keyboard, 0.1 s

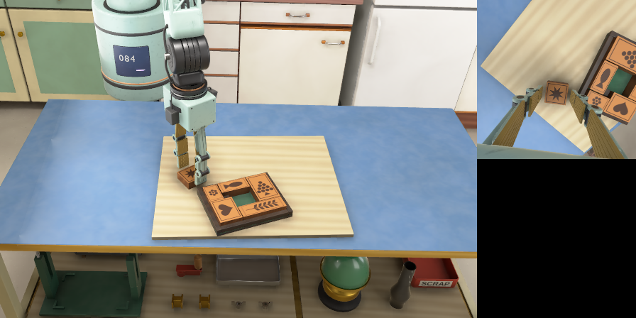R -102 867 1058, 0 100 0, 61 0 -79, 75. Camera 924, 2 62 79, 100 -3 0

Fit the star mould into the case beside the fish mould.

> x27
